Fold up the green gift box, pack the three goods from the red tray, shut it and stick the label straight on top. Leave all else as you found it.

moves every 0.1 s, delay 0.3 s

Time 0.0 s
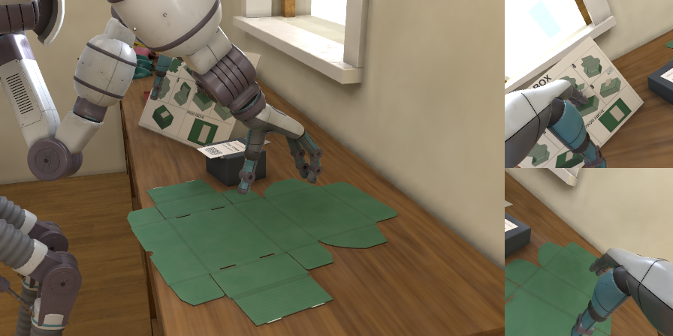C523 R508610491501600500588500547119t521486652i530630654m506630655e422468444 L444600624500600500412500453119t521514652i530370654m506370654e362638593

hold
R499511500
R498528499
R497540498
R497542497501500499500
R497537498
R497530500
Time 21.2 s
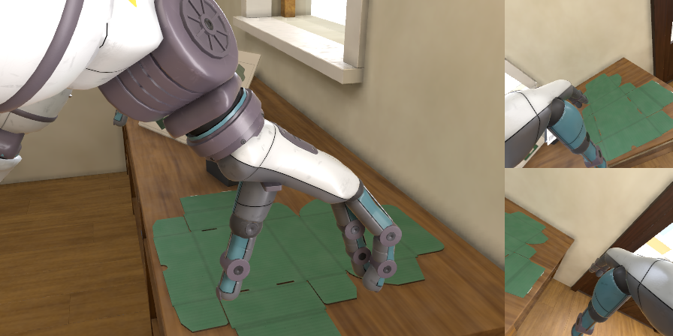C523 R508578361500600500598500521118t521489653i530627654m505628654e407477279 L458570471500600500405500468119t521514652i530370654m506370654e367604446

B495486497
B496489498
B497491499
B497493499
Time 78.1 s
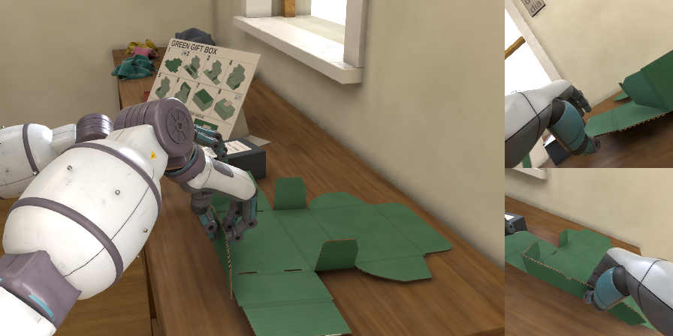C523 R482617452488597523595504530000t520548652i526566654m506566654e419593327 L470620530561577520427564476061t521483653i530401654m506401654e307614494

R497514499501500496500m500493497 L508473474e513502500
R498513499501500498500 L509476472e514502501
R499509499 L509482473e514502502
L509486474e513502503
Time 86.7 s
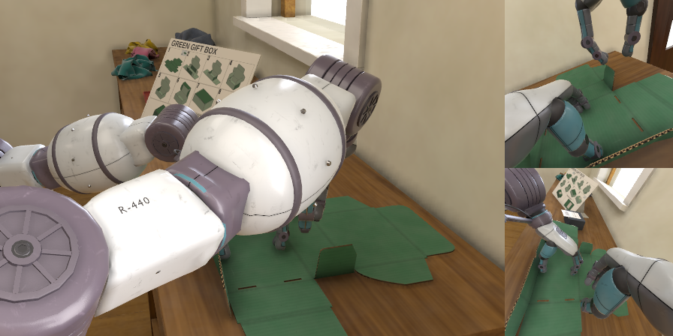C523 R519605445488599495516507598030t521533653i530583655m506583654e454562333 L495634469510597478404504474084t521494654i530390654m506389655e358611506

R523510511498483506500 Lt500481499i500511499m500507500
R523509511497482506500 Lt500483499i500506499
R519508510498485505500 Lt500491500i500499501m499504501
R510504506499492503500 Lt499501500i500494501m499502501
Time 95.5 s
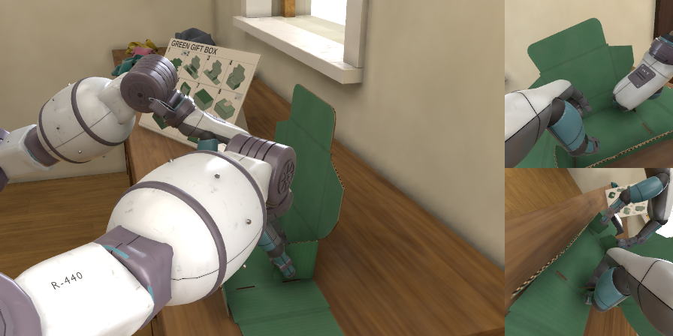C523 R509630446539592500479509597000t518547652i525564654m506565654e442572324 L487611477514598483404509473060t522482653i530402654m506402654e356609515

R497510498499500501500i498482492m500494497 L498503502501500500500
R496512497 L490501511504500497500
Ri500480491 L478498525508500492500
L469495536511499488500
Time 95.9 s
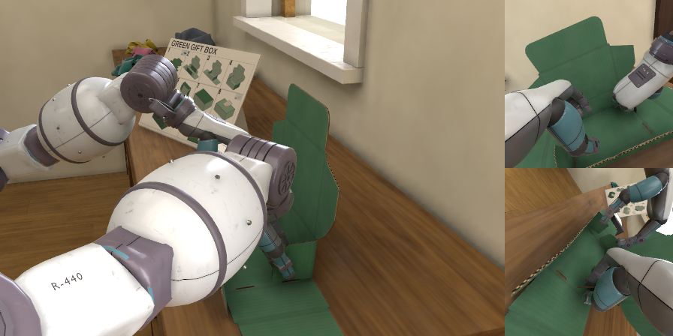C523 R509630446539592500479509597000t520547652i529564654m506565654e441572324 L487612477513598483404509473060t522482653i530402654m506402654e356608515

Ri497483492 L467494539512499487500
Rt506529488i494486494 L467494539512499487500
L468495539512499487500e439489523
Ri497483492m500495498 L473504540510498487500e440487519
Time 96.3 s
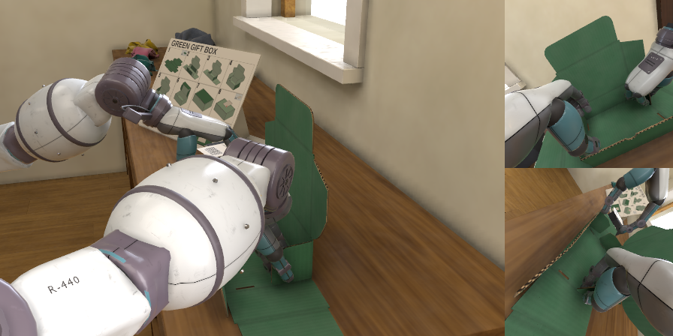C523 R509631445540592500479509597000t520546652i535563654m506565653e441572323 L478610489526596495406524475060t522482653i530402654m506402654e343608521

L481518541506499488500e444487512
L487529542504500489500e449489503
L489532542503500488500e455493495
Rt509529488i497482492m501495498 L490533542503499488500e460497486
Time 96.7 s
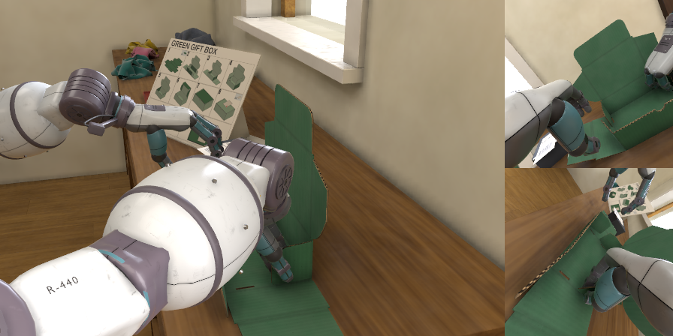C523 R508631445539592500479509597000t519547652i531564655m505565653e441573323 L466609506543590510413545479060t522482653i530402654m506401654e318604531

L489533542503499488500
L492525533503500491500
L495515516
Rt510529488i499480491 L500505504
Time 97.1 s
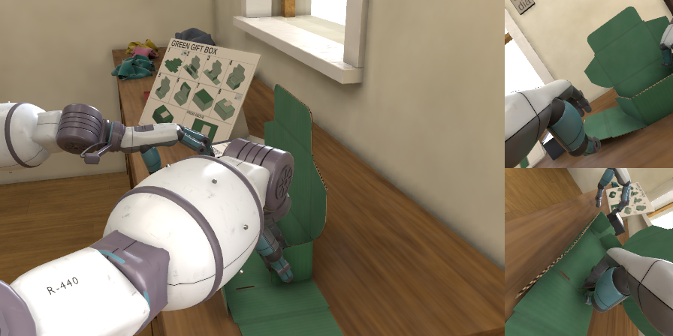C523 R508631445539592500479509597000t519547652i530564655m505566653e441573323 L462621523558581514422559481060t522482653i530402654m506401654e299601530

L501502500500499500500
hold
Ri497482492
hold
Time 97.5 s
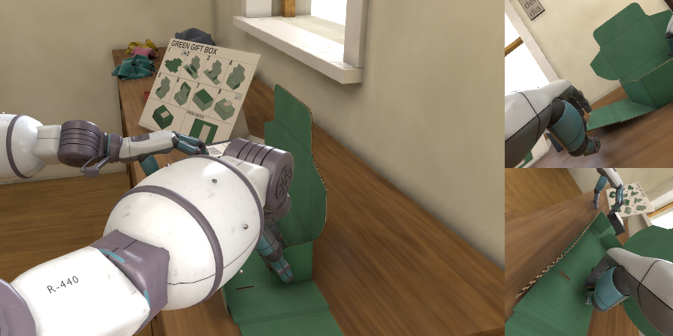C523 R508631445539592500479509597000t519547652i531564655m506566654e441573323 L460626530562577515425564483060t522482653i530402654m506401654e293601525

L501502500
Ri492485493 L502505499500499500500
R498506500 L507507499
L516505502
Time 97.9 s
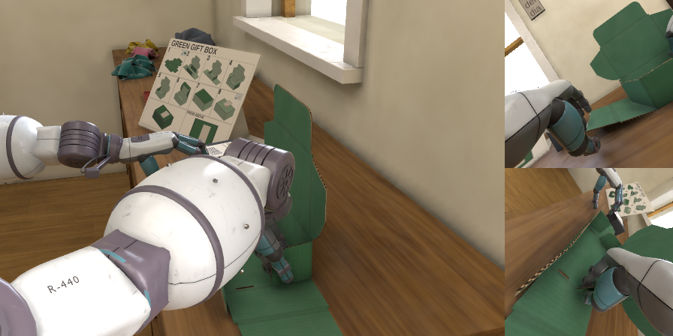C523 R509631445539592500479509597000t522546653i538562654m506566654e441572323 L461627530562577515425564482060t522482653i530402654m506401654e293601524

R500505500t510529487i495482491m501494497 L524501505
L526500507
L521496505
Rt510528488i499480491 L511486500
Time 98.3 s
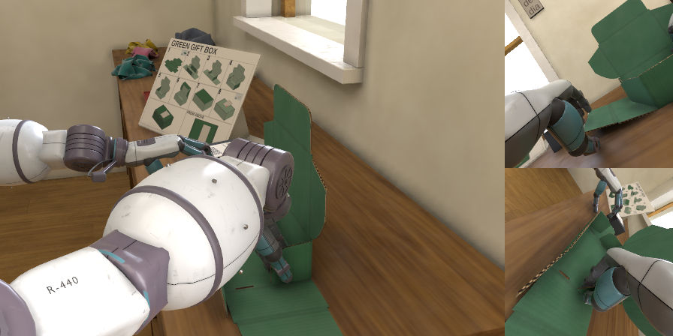C523 R508631445539592499479509597000t520547652i533564655m505566654e441573323 L465628530562577516426564481060t522482653i530402654m506401654e296603522

L503476494
L502468488e504495513
Ri504478490 L504463483e509496512
L506463478e512499507
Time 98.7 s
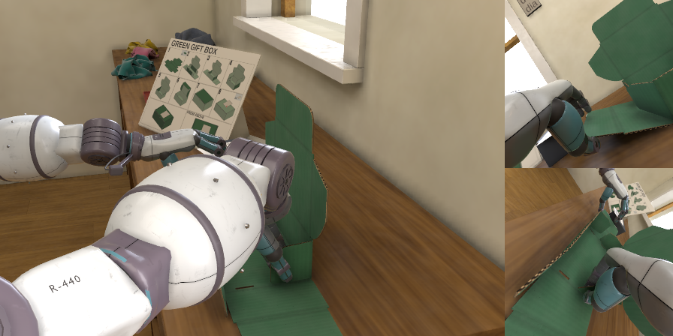C523 R508631445539592499479509597000t520548652i526565654m506566654e441573323 L472624531562577516425564481060t522482653i530402654m506401654e304604526

L507467473e516503500
L509470468e519507493
L508477471e518508491
L505487483
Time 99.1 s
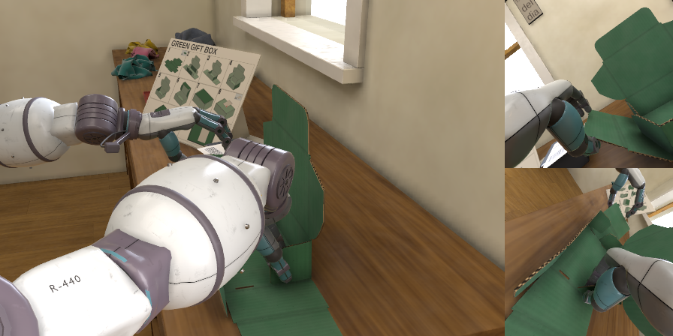C523 R508632445539592499479510597000t521548652i527565654m506566654e441573324 L474609523562577516426564481060t522483653i530402654m506401654e308603530

Lt499499501
L500500500
hold
hold
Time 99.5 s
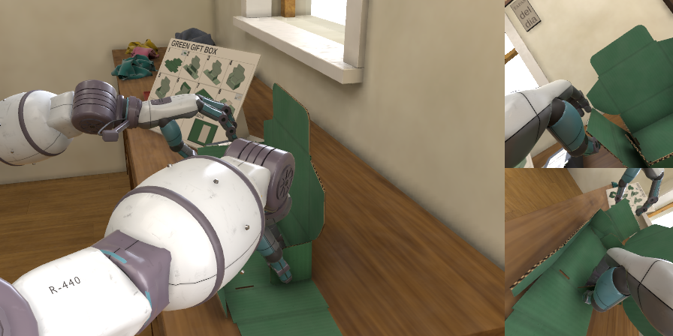C523 R509632445539592500479509597000t521548652i527565654m506566654e441573323 L476601514562577516425564481060t521483653i530402654m506401654e314605527

Lt501499500
L501500499
hold
hold
Lt502499499
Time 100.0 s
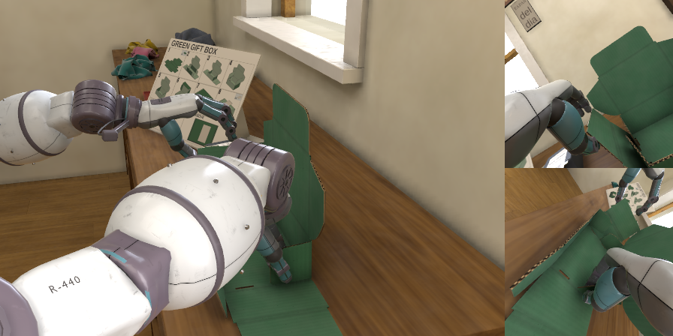C523 R509632445539592500479509597000t521548652i527565654m506566654e441573323 L476601514562577516426564482060t520482654i530402654m506401654e314605527

L501501500
Rt508528488m500494498
L504498494499499502500t501500500
L507495487498497506500
L509496489496493509500
L508501496495490512500
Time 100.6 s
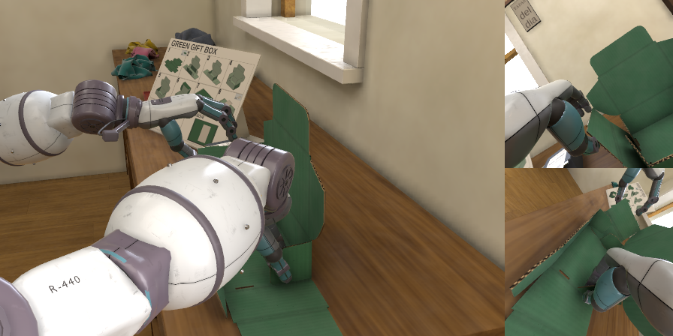C523 R508632445539592500479509597000t521548652i527565654m506566654e441573323 L476601513562577516425564481059t521482653i530402654m506401654e315606527

L506504500495489514500t504500500
L506505502495489515500t506499500
L506506502494489515500t507498500e538505487
L505507502492490515500t508496501
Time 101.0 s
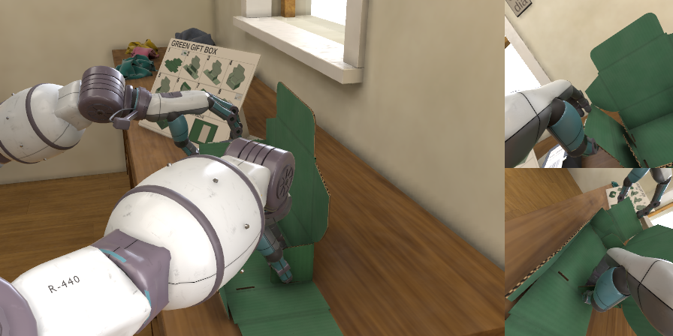C523 R509631445539592499479509597000t521548652i527565654m506565654e441573323 L478600511549585517420552471061t518483653i530401654m506401654e325608523

L505508502491490516500t509495501
Rt504527489i502480491m501492495 L505509503491490517500i499504500
L505508502491491517500t510492500i499507500
L505507501492493516500t511489500i498510500
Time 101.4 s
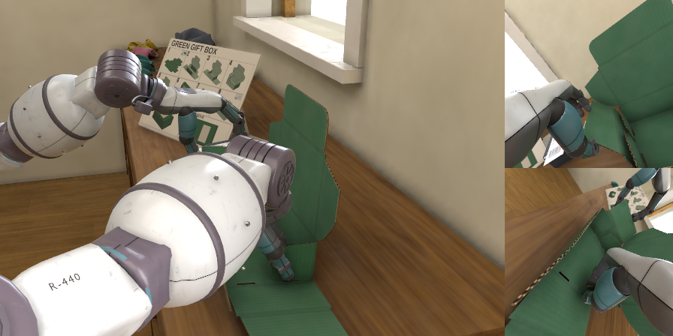C523 R509630445539592499479509597000t521548652i527565654m506565654e441572324 L479603513531594515417534456066t518487653i531398654m506401654e338610519

L503505500495500512500t503494500i499506500
Rm500494497 L500505498497510506500t496501500i500499500m501501501
L497505499499516502500t494503500
L496505499499518501500m501501501
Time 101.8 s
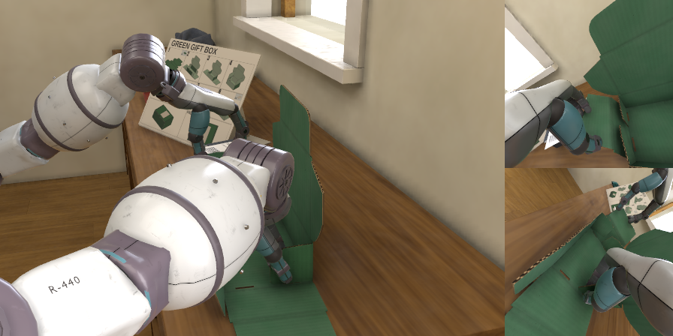C523 R508632445539592499479510597000t520547652i525565654m506564653e441573323 L480605514510599506417512445057t527480653i529404654m505401654e352610514

L497506498499519500500
L498506497499519500500
L499506489499516501500
L501505480498512502500m502501500
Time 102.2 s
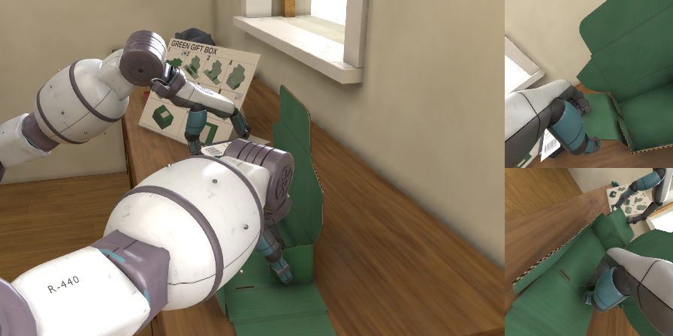C523 R508632445539592499479510597000t520547652i525565654m506564653e441573323 L478606513509600504407510465059t522482653i529402654m505401655e350608520

Rt505528488i504478490m500497498 L502505481498507502500
Rt503528488i504476490m500499500 L502505488
Rm500501501 Lm503497501
Ri502476490m500498499 Lm503496502
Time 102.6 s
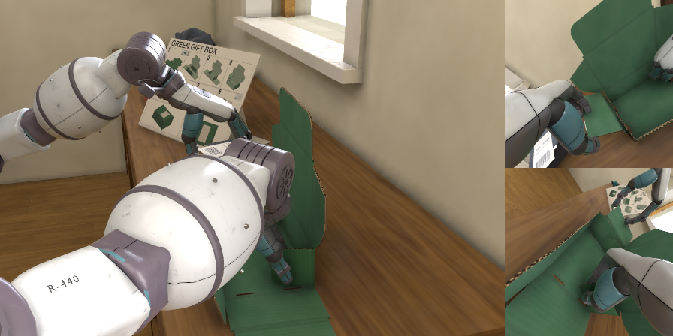C523 R509631445539592499480510597000t522547653i525567655m506560651e441573323 L478607509509600502402509483058t522482653i529402654m505404654e347605526

Lm504495502
Li501499500
Rt498530487i498479490 L502504494m504494502
Lm504494502
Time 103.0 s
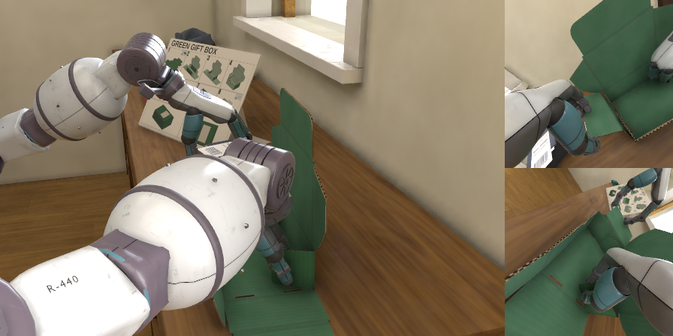C523 R509631444540592499480510598000t525546653i530566655m506559651e441572323 L478607508509600502402509483058t522482653i530402654m504405654e348606526

Lm504493502
Rt501529488i504477490 Li499500500m504494502
hold
L501503501499504501500m504493501
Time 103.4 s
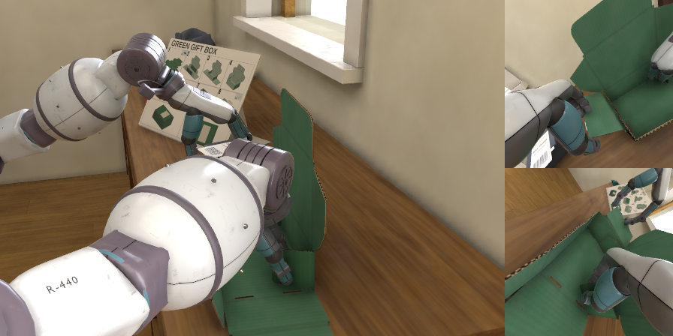C523 R509631444540592499480510597000t523546653i525567655m506558650e441573323 L478608508509600502402509483059t522482653i530401654m506404654e348606526

Rt498529488 L501503510499505501500i500501500
L500502519499505501500m503493501
L499501524499505501500m502494501
L498503529
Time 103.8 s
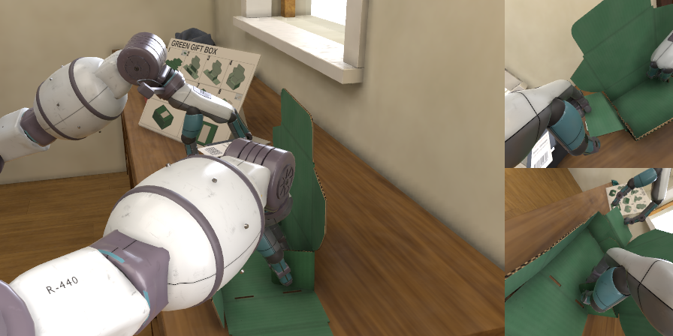C523 R509631444540592499480510598000t525546653i529567655m506558650e441572323 L478607509509600502402509485060t522482653i530401654m507402655e348605526

L497506533500500501500m501497500
L496507536i499501500m501499500
Rt497528488i499478490m500497499 L495506536500498501500m499501500
L496505528m497504499
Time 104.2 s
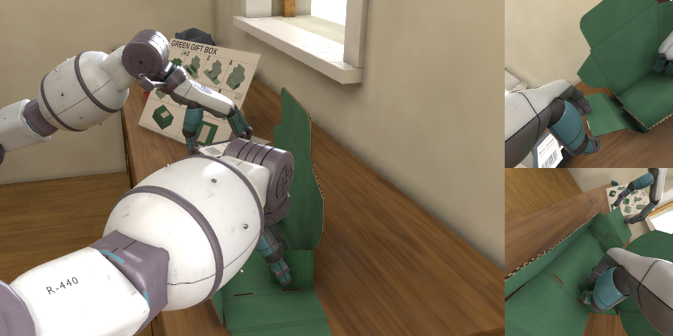C523 R509631445539592499480510597000t524546653i530566655m506559651e441573323 L477608520508600501401508489062t521482653i530402654m509397655e345602533

L498503513i500499500m497504499
Rm501495497 Lm498503499
Lm499502500
hold
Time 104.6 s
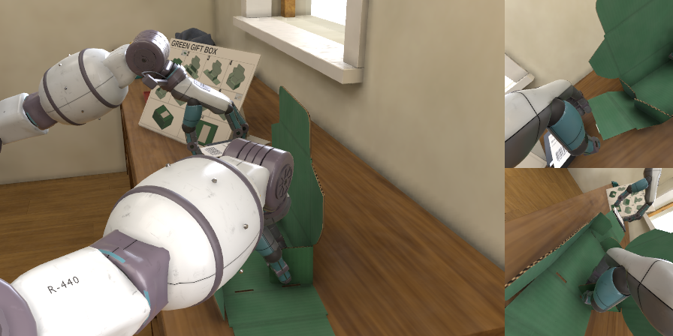C523 R508632445539592499479510597000t522547652i527566655m506561652e441573323 L475610533507600501401507487060t521482653i529403654m507399655e341600539

hold
hold
hold
L500502500
hold
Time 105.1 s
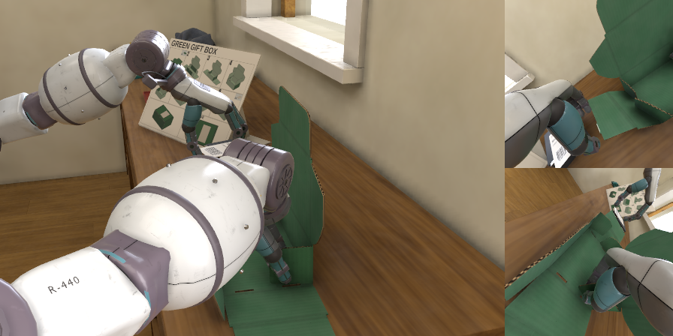C523 R508632445539592499479510597000t522547652i526566655m506561652e441573323 L475610533507600501401507487060t521482653i529402654m506402655e340599539

hold
Rt498527489 L500501500500500499500
L495504495501498492500
L489507490502497485500
L485508487503497482500
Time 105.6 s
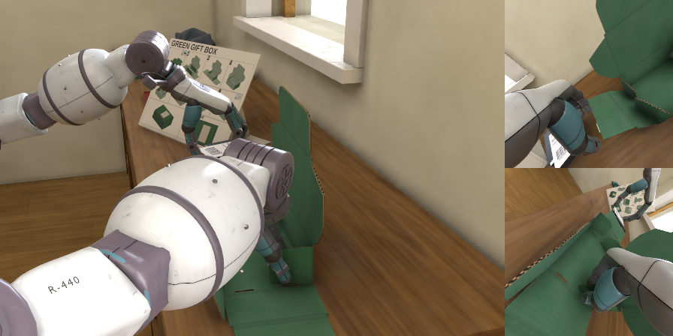C523 R508632445539592499479510597000t522547652i526566655m506561652e441573323 L475610533507600501401507487060t521482653i529402654m506402655e340599539

L486507488503497481500
L489511490503497481500
Rm501493496 L491515493503498480500
L493517494504499480500
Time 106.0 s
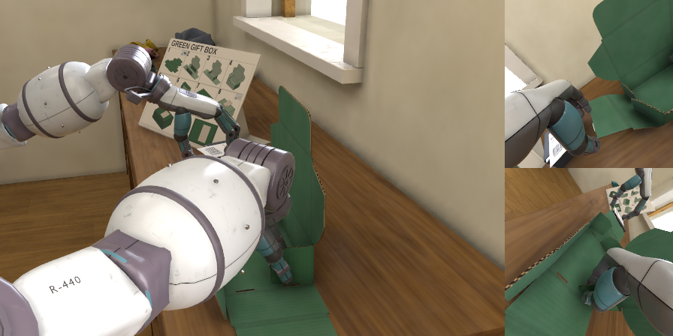C523 R508632445539592499479510597000t521547652i526566655m506561652e441573323 L472612530524597504404524485060t521482653i529402654m506402655e327604532

L496517496504500481500
L506512498503500486500
L515508501502500491500
L524502502501500494500
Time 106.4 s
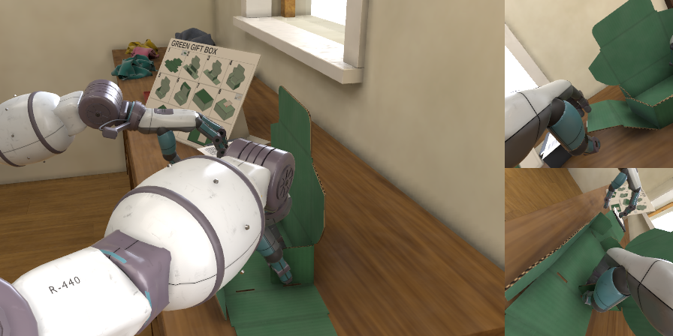C523 R508632445539592499479509597000t521547652i526565655m507562652e441573323 L469617526549586509415550484060t521482653i529402654m506402655e309609517

L525499502501500496500
L517489499
L506480495
L502473489500498500500
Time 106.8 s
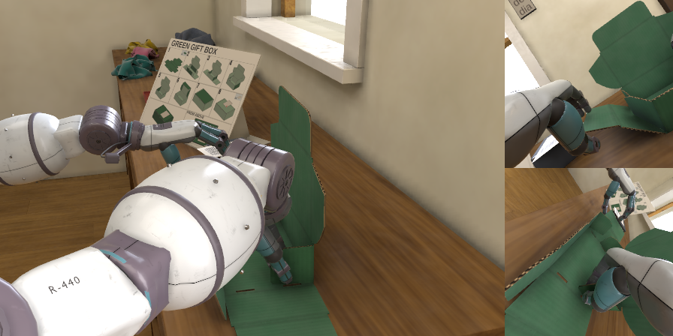C523 R508632445539592499479510597000t521547652i526565655m507562652e441573323 L475619526562578511424563486060t521482653i529402654m506402655e309611510

L503472483500495500500
L505475478499491501500e520513454
L505478476499488502500e523512451
L505481477500485503500e525509448
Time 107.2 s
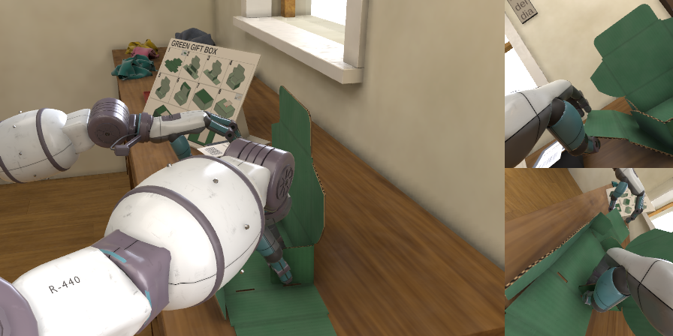C523 R508632445539592499479510597000t521547652i526565655m507561652e441573323 L479612524563576512425565485060t521482653i529402654m506402655e314613508

L505484480500483503500e527506446
L504488483499483502500e525503450
L503494486499483503500e522502458
L503498491498486503500t503500500e520500475
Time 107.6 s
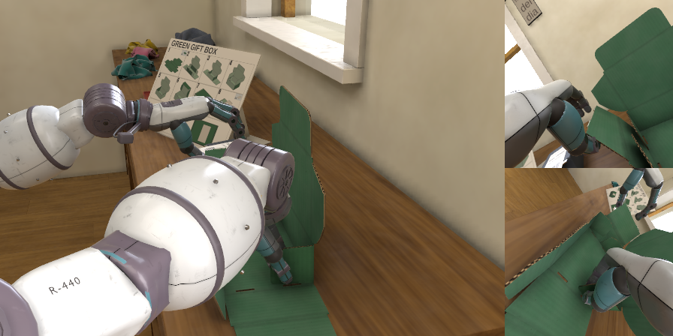C523 R508632445539592499479510597000t521547652i526565655m507562652e441573323 L481602515559578521427563473060t521483653i529402654m506402655e323617489

L503500496498489503500t504500500e517500491
L502501500499493503500t506500500e511500498
hold
Lt507499501
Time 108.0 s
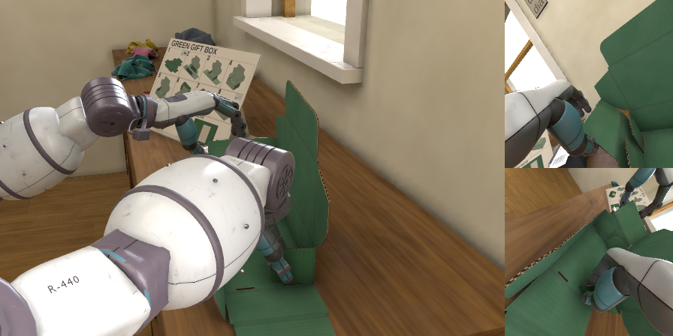C523 R509631445539592499479509597000t521546653i526565655m507561651e441573323 L481599510550580532433559456060t518483653i529402654m506402655e332618473

Lt507499501
Lt508499501
hold
L502503502500502499500t508500500e495500517
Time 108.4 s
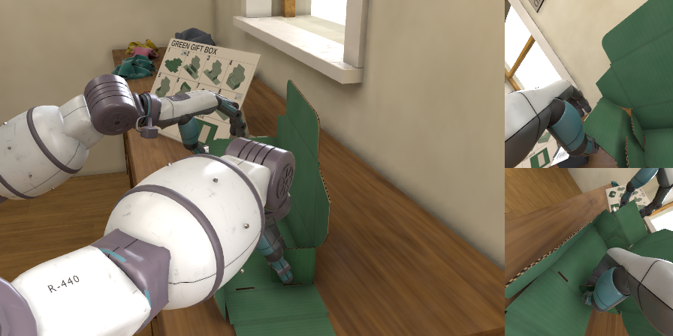C523 R509631445539592499480509597000t521546653i526565655m507561651e441573323 L481599511546582534434557451060t518483653i529402654m506402655e334618473

L502506508500506498500e487499544
L500509514501509498500t507500500e481496562
L498512518501509498500e479493559
R499503500 L497512518501508498500t501499500
R500501500 L497511515500506498500t499499500
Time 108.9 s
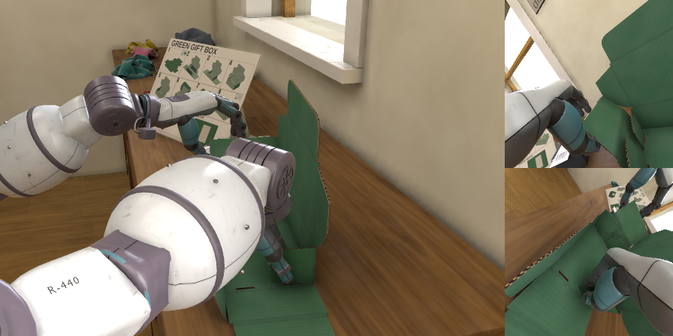C523 R509631445539592499479509597000t521546653i526565655m507561651e441572323 L481600512548581533433558455060t523482653i529402654m506402655e332618482

Rm500492495 L498507509500504498500t498499500
R500501500 Lt497499500
L500501501
Lt497500500
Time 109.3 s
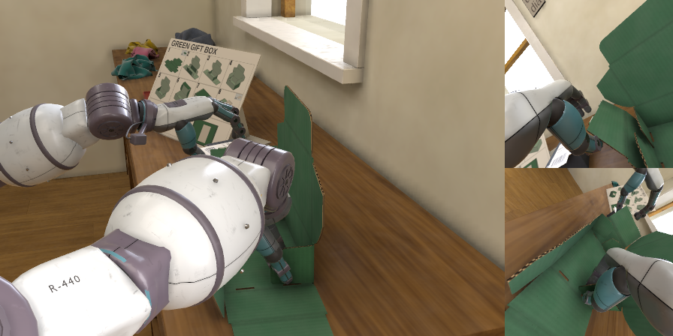C523 R509632445539592499479510597000t521546653i526565655m507561652e441573323 L480604519554579528430561464060t526482653i529402654m506402655e324615501

hold
Lt498500500
hold
hold
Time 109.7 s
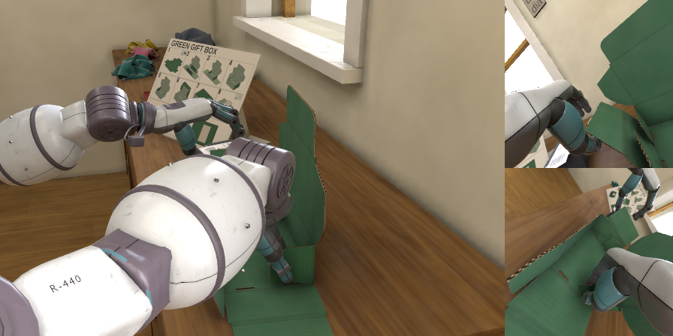C523 R509631445539592499479510597000t521546653i526565655m507561651e441572323 L480605520555579527430562465060t523482653i529402654m506402655e322615503

hold
L500500500
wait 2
R500501500500499501500 L501500501496502500500
R500501500500499502500 L502500503493504501500
R500501501499500503500 L503500504491505501500
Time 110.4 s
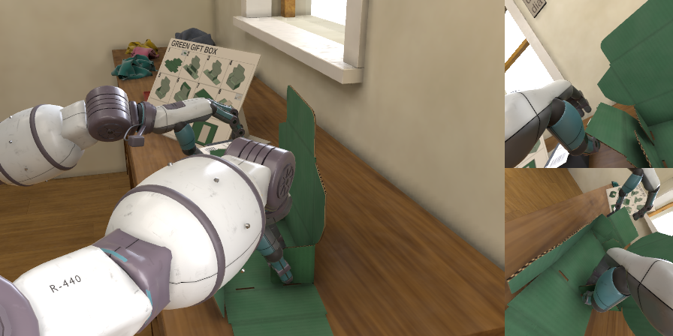C523 R509631445539592499479510597000t521546653i526565655m507561651e441572323 L480605520555579527430562465060t521482653i529402654m506402655e323615503

R501502501 L503501504490505501500
R501502500499500503500 L505501505486506501500
R502501499499500504500 L507501505483506502500t501499500
R502501500499500505500 L507501505484504502500
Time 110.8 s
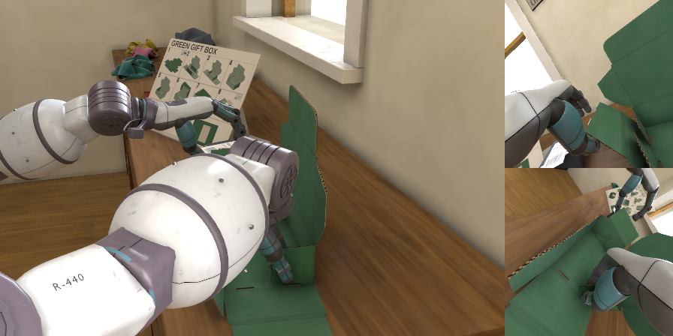C523 R509631445537593499478509597000t521546653i526565655m507561651e442572324 L481605520556581520428559463060t521482653i529402654m506402655e323613509

R502501501499500504500 L504502504487502501500e503493518
R502502500500500503500 L502501502492501500500e501496510
hold
hold
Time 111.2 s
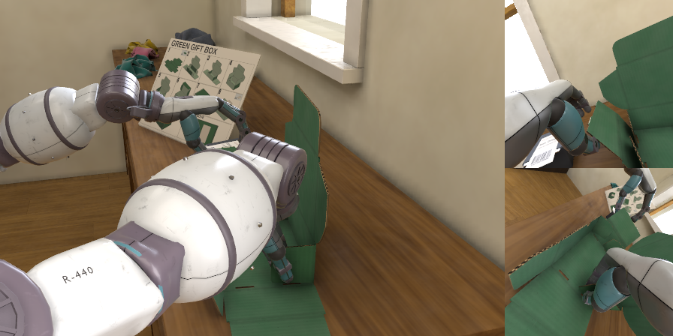C523 R509631445532595498478510597000t521546653i526565655m507561651e443572326 L483606521554584497423548457060t521482653i529402654m506402655e325610519

hold
L503500500497499508500t501500499
L505501500495499515500
L507500498493499518500
